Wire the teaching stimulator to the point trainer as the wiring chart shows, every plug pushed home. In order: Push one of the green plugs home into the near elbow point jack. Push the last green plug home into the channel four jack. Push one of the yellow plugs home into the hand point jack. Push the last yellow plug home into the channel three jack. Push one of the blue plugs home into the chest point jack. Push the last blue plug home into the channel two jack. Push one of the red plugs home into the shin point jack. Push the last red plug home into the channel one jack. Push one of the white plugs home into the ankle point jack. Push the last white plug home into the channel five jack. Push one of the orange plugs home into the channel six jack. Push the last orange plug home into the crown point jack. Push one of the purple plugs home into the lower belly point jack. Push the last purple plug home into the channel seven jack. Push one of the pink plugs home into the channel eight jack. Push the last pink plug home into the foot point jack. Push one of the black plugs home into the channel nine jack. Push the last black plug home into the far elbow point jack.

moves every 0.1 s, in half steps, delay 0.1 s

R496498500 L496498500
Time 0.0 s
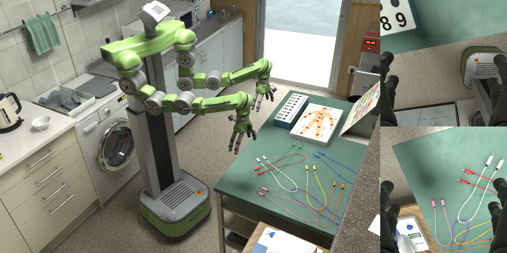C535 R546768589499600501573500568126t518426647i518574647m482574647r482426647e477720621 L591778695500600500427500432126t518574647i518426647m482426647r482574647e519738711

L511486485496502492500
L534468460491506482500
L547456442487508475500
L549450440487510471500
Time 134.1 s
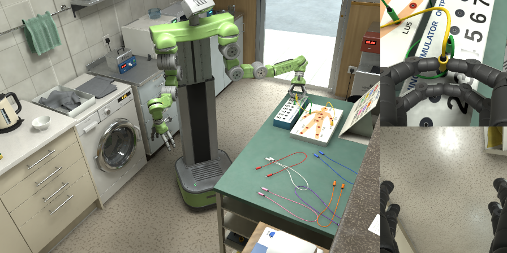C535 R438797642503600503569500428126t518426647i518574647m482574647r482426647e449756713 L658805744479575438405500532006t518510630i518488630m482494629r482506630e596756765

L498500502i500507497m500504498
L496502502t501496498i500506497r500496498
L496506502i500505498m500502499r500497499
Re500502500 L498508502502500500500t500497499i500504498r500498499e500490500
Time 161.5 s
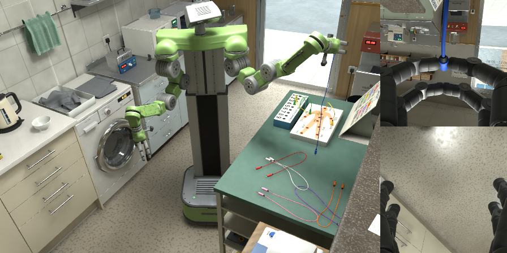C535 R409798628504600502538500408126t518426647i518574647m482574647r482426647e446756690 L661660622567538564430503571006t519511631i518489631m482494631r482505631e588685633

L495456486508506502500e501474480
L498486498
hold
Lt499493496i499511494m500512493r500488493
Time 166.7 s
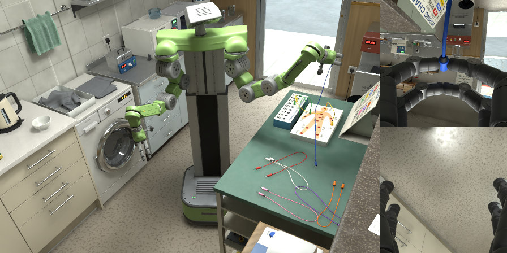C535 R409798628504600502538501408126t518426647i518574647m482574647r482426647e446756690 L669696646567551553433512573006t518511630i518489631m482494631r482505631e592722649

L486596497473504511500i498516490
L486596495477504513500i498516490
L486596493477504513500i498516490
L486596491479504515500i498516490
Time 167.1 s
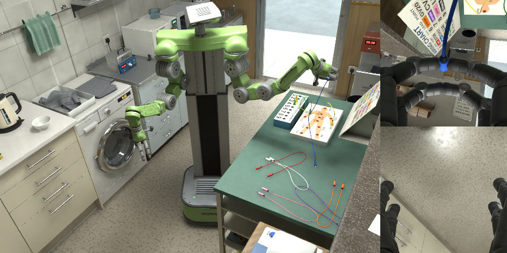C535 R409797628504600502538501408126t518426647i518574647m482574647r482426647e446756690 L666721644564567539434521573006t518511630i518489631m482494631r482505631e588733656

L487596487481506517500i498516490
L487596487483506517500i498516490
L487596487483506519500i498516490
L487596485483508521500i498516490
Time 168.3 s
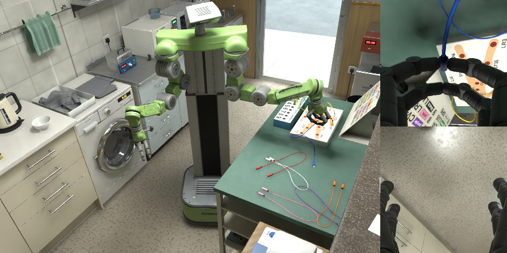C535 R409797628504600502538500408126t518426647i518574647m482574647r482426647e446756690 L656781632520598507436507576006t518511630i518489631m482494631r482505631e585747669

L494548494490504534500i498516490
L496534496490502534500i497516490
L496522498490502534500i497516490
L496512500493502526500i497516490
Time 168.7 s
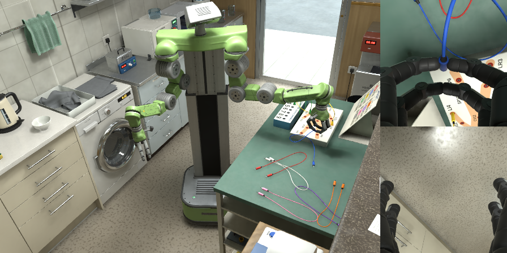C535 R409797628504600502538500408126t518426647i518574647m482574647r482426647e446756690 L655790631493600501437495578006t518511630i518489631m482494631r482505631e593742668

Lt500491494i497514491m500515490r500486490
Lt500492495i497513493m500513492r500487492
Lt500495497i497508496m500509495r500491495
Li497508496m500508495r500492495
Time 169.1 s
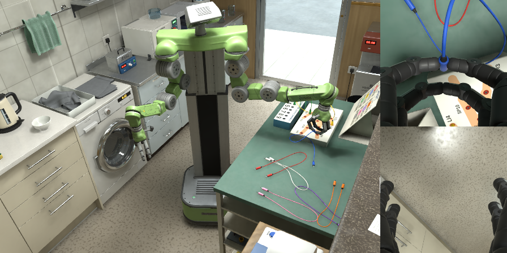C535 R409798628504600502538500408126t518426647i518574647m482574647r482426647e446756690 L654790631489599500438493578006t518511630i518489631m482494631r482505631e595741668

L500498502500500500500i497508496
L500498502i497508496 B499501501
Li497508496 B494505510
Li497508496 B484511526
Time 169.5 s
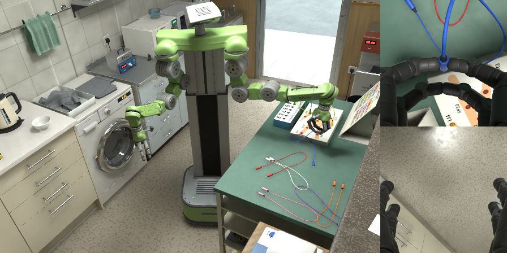C535 R410798627504600502539501408126t518426647i518574647m482574647r482426647e447756690 L656790633489599500437493577006t518511630i518489631m482494631r482505631e597741670

Li497508496 B474518542
Li497508496 B465524555
Li497508496 B460527563
Li497508496 B458528566
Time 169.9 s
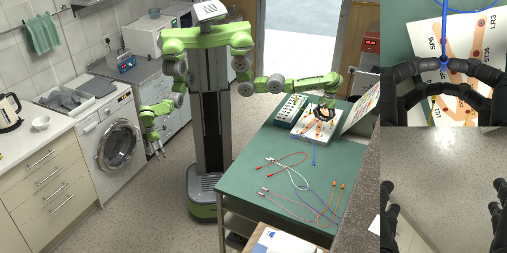C535 R437797628504600503553500415126t518426647i518574647m482574647r482426647e463756695 L678790672489599498426493567006t518511630i518489631m482494631r482505631e613741698

Li497508496 B459528565
B463525558
B470520547
B480514533
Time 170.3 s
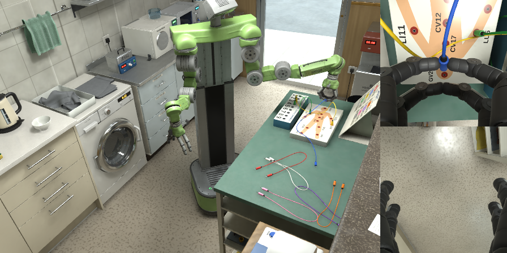C535 R466797633503600503567501426126t518426647i518574647m482574647r482426647e479756703 L696791719489599495415493552006t518511631i518489631m482494631r482505631e627740733

B491507517
hold
hold
hold
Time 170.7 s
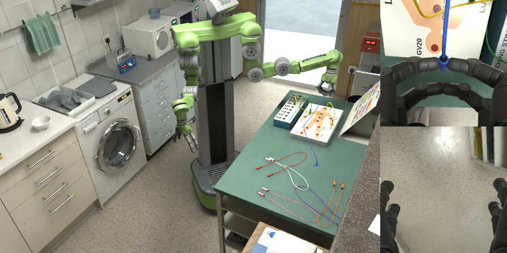C535 R470798633503600504570500428126t518426647i518574647m482574647r482426647e482756704 L698790726490599495414493550006t518511631i518489631m482494631r482505631e629740739

hold
hold
hold
hold
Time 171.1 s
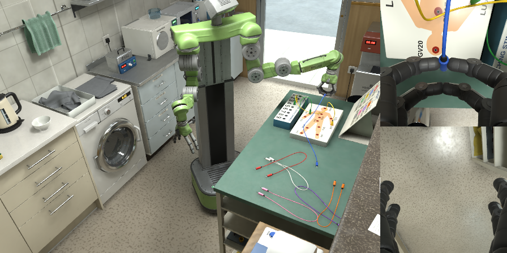C535 R471797634503600503570500428126t518426647i518574647m482574647r482426647e482756704 L698790726489599495414493550006t518511631i518489631m482494631r482505631e629741739

hold
L492502492488500505500
L489506483473500513500
L485510475467502514500
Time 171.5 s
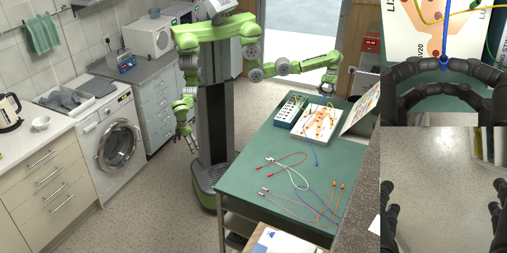C535 R471798633503600504570501428126t518426647i518574647m482574647r482426647e482756704 L697791723483597483414494551006t518511630i518489631m482494631r482505631e630739740

L480512465467502514500i500509495m500509495r500491495e509508510
L476516457467500514500e506522506
L474520451467500514500t500493496i500511494m500511493r500489493e504524504
L472526453467500514500i500512493m500512492r500488492e504522504
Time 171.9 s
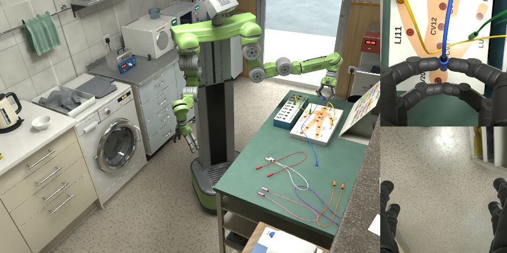C535 R471797633503600503570501428126t518426647i518574647m482574647r482426647e482756704 L692795713474589463415497553006t518511630i518489631m482494631r482505631e632743742

L474530459467500514500t500491495i500514492m500514491r500487491e504522506
Re500498500 L482536469471500513500t500490494i500515491m500515490r500485490e506526506
L487538479478500509500t500491495i500514492m500514491r500486491
L492524492486500505500t500490494i500515491m500515490r500485490
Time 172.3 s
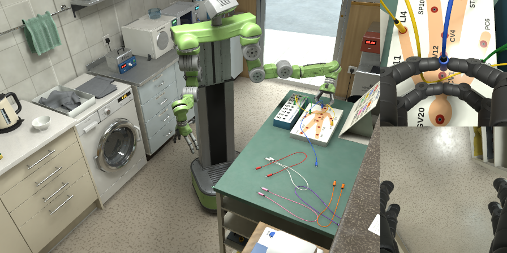C535 R471797633503600504570500428126t518426647i518574647m482574647r482426647e482756704 L688803705466577446415499553006t518510631i518488631m482494631r482505631e633748743

L496506498t500491495i500514492m500514491r500486491
Lt500495497i500509495m500510495r500491495
Lm500509495
hold
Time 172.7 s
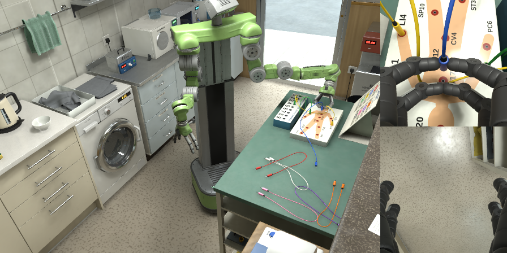C535 R471798633503600504570500428126t518426647i518574647m482574647r482426647e482756704 L688803705465575444415500553006t518511631i518488631m482494631r482505631e633748743

hold
L500498502
L502498502
hold
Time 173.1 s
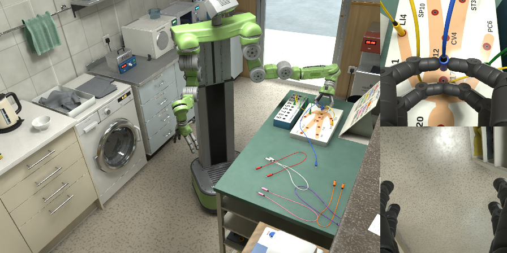C535 R471797633503600504570500428126t518426647i518574647m482574647r482426647e482756704 L688804705465575444415500553006t518511631i518488631m482494631r482505631e633748743

hold
hold
L498506506
L500514510
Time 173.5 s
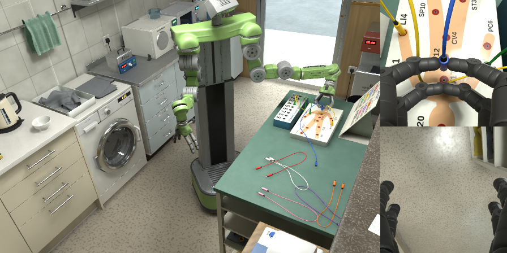C535 R471798633503600504570500428126t518426647i518574647m482574647r482426647e482756704 L688805706465575444415500553006t518511631i518488631m482494631r482505631e633749743

L501518512
L503518512500500498500
L501518510
L500516508
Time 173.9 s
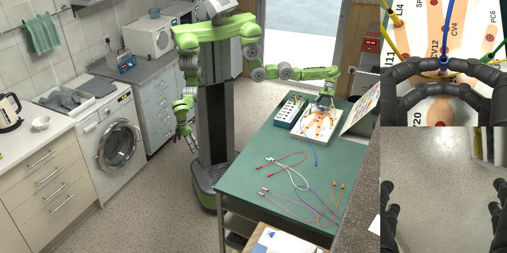C535 R471797633503600504570500428126t518426647i518574647m482574647r482426647e482756704 L689809707465575444415500553006t518511631i518488631m482494631r482505631e634751744

L500508510
L497502514
L497498516
L497498516
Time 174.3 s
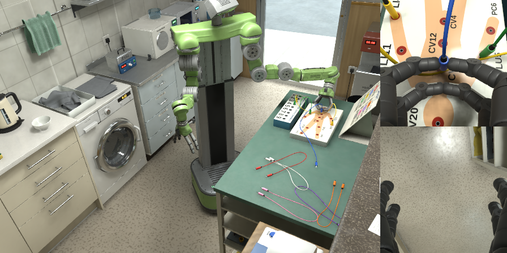C535 R471797633503600504570500428126t518426647i518574647m482574647r482426647e482756704 L689810710465576444415500553006t518511631i518488631m482494631r482505631e635751745

L499498516
L497498512
L498492500
L497490488
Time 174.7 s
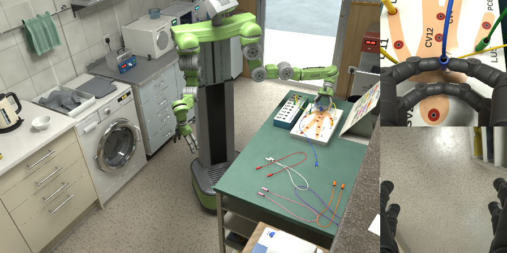C535 R471797633503600504570501428126t518426647i518574647m482574647r482426647e482756704 L689809711465576444415500553006t518511631i518489631m482494631r482505631e635751746

L497492480
L497496478
L499500486
hold
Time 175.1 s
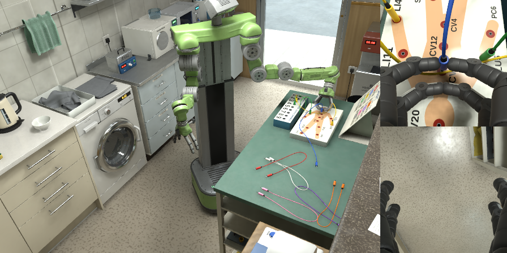C535 R471798633503600504570501428126t518426647i518574647m482574647r482426647e482756704 L689809708465576445415500553006t518511631i518489631m482494631r482505631e634751744

L498500502
hold
hold
hold
L500496504t500496497i500507496m500508496r500493496
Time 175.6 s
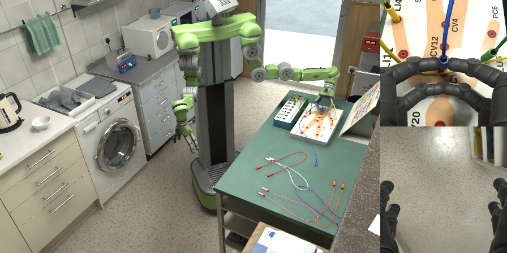C535 R471797633503600504570500428126t518426647i518574647m482574647r482426647e482756704 L689810708465576445415500553006t518511631i518489631m482494631r482505631e634751744

Lt500496498i500506497m500507497r500494497
L500498504t500497498m500506497
Li500505497r500495497
Lt500497499i500505498m500505497
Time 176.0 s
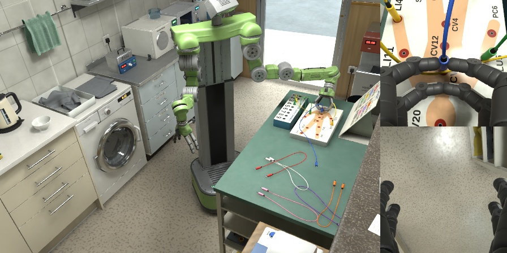C535 R471797633503600504570500428126t518426647i518574647m482574647r482426647e482756704 L690809708465576445415500553006t518511631i518489631m482494631r482505631e635751744

hold
Lr500495497
hold
L496502500
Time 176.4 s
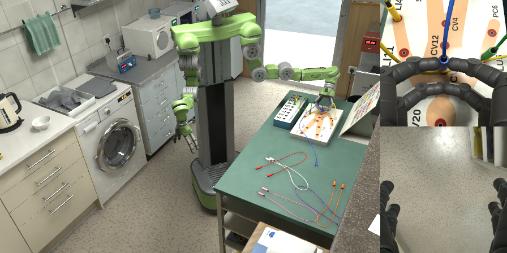C535 R471797633503600504570501428126t518426647i518574647m482574647r482426647e482756704 L690810708465576445415500553007t518511631i518488631m482494631r482506631e635751744

L496506502
L498508502502500500500
L500504504508500494500
L500500504514500491500
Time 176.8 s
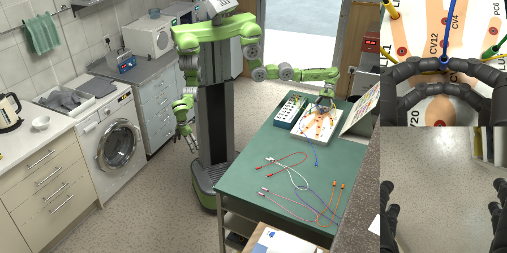C535 R471797633503600504570500428126t518426647i518574647m482574647r482426647e482756704 L690811708466578447415500553007t518511631i518488631m482494631r482506631e634752744

L498498506516500491500
L498498506516500491500
L500498504510500493500
hold
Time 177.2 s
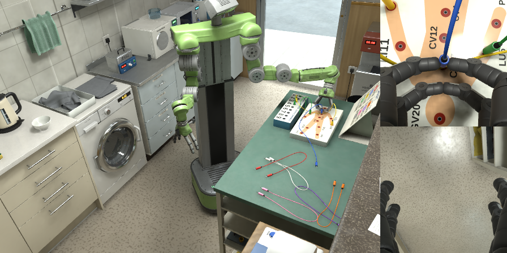C535 R471798633503600504570500428126t518426647i518574647m482574647r482426647e482756704 L690811709472585455415500553006t518511631i518488631m482494631r482506631e631753742

hold
hold
L498502502502500498500t500496498i500506497m500506497r500494497
L498504502506500496500t500494496i500509495m500510494r500491494
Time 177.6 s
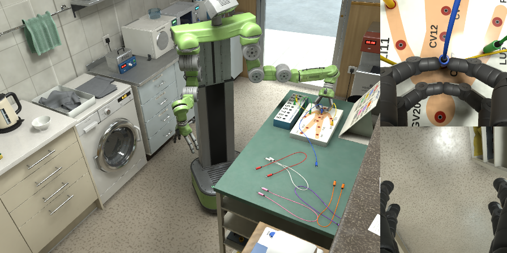C535 R471797633503600504570500428126t518426647i518574647m482574647r482426647e482756704 L690811710473585456415500553006t518511631i518488631m482494631r482506631e631753742

L498506502506500496500t500492494i500513492m500514491r500487491
L500506502506500496500t500489493i500517489m500517488r500483488
L498508502506500496500t500488492i500519488m500519487r500481487
L498510502506500496500t500487491i500521486m500520485r500479485
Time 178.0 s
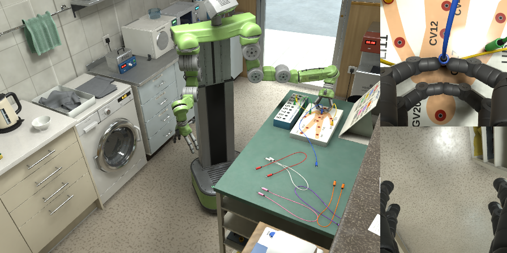C535 R471798633503600504570500428126t518426647i518574647m482574647r482426647e482756704 L690812710475588460415500553006t518510631i518488631m482495631r482505630e629754741

Lt500485490i500523485m500522484r500478484
Lt500485489i500524483m500523482r500477482
L498504502502500500500
hold
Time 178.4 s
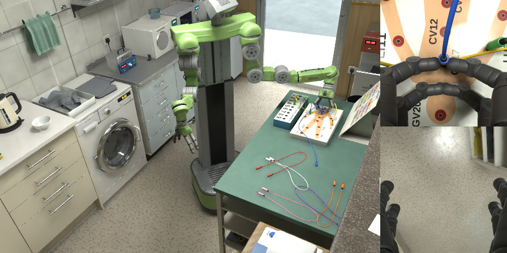C535 R471798633503600504570500428126t518426647i518574647m482574647r482426647e482756704 L691813710476589461415500553006t518510630i518488631m482495631r482505630e629755741

hold
hold
hold
L498500502t500486490i500523485m500521484r500479484
L498496500502502500500t500493495i500513491m500510491r500490492
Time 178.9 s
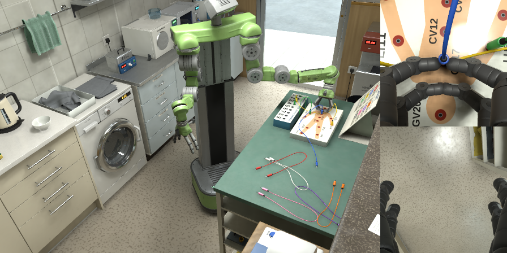C535 R471798633503600504570500428126t518426647i518574647m482574647r482426647e482756704 L691813710476589462415500553006t518510630i518488631m482495631r482505630e629754741

L498486498506508492500t500504500i500499497m500494498r500507498
L496478498513514483500t500509500i500492500m500486500r500515500e481508487
L494474496517516481500t500510500i500490500m500486501e477510483
L492476494519518481500i500491502r500510502
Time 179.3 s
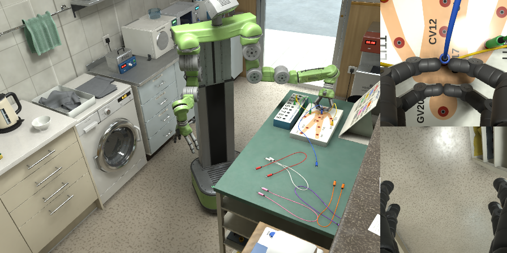C535 R471797633503600504570501428126t518426647i518574647m482574647r482426647e482756704 L691810710481593469419503559015t518516631i518485629m482487629r482513629e625756739

L492480492519520483500t500502500i500496501
L492484492519520485500
L492486492519518485500
L491488490519518485500
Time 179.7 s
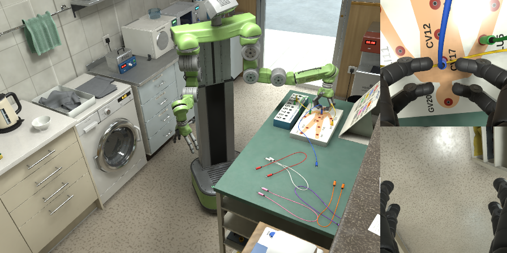C535 R471797633503600504570500428126t518426647i518574647m482574647r482426647e482756704 L690806708490598485429504571025t518520631i518480631m482480630r482519630e621757735

L487490489519520485500
L487494489519518487500
L490508494512510493500
L496524498
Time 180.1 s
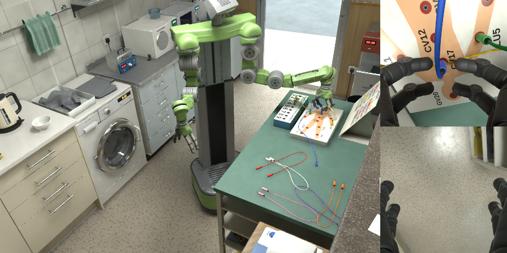C535 R471797633503600504570500428126t518426647i518574647m482574647r482426647e482756704 L688805706500600500440500580025t518520631i518480631m482480630r482520630e617760732

L500530502
L500530502
L498530502
L498526502
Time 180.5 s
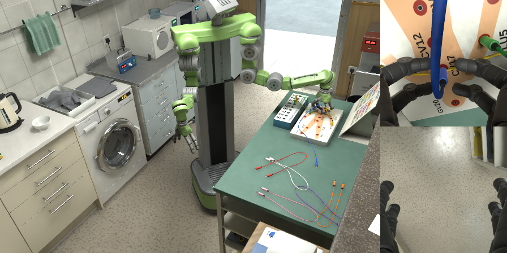C535 R471797633503600504570500428126t518426647i518574647m482574647r482426647e482756704 L688812706500600500440500580025t518520631i518480631m482480630r482520630e616763732

L504516506
L509504510
L513498513
L515498513
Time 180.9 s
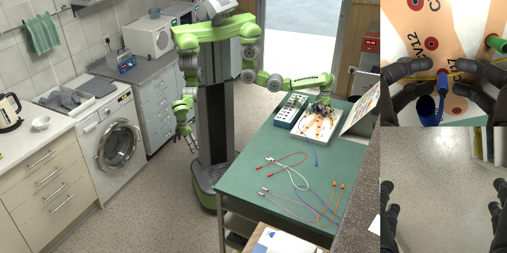C535 R471798633503600504570500428126t518426647i518574647m482574647r482426647e482756704 L689815707500600500440500580025t518520631i518480631m482480630r482520630e618764732

L513498513
L511498513
L513498513
L511498511
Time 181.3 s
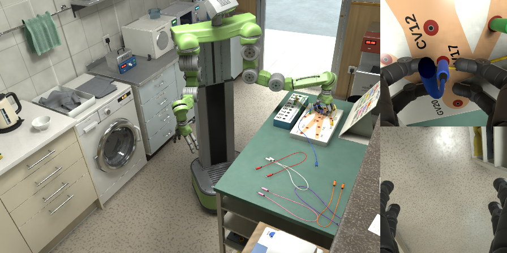C535 R471797633503600504570500428126t518426647i518574647m482574647r482426647e482756704 L693815710500600500440500580025t518520631i518480631m482480630r482520630e620763733

L508498506
L502498504
hold
hold
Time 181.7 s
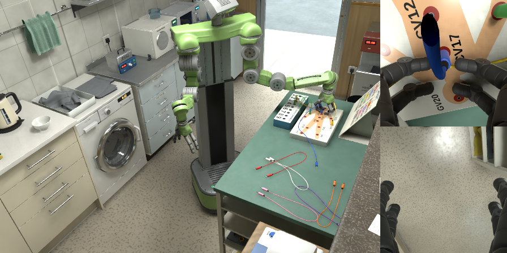C535 R471797633503600504570500428126t518426647i518574647m482574647r482426647e482756704 L694815711500600500440500580024t518520631i518480631m482480630r482520630e621763733

L504498506
L509498510
L513498513
L513496513
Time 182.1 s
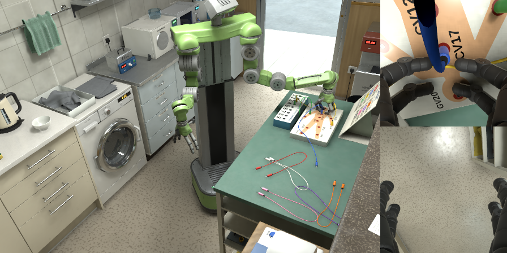C535 R471798633503600504570500428126t518426647i518574647m482574647r482426647e482756704 L696815712500600500440500580024t518520631i518480631m482480630r482520630e623762733

L506488508
L500478502
L494474498
L492474496
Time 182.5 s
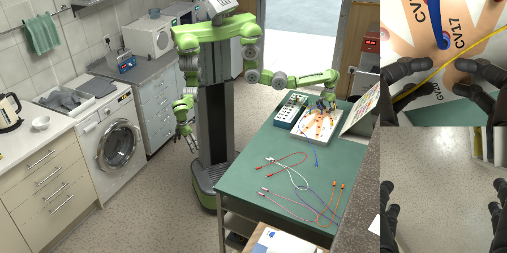C535 R471797633503600504570500428126t518426647i518574647m482574647r482426647e482756704 L697811713500600500440500580024t518520631i518480631m482480630r482520630e624760733

L492474496
L490476496
L488476495
Re500498500 L488478493498498500500t500496500i500503500m500503500r500497500e498498498
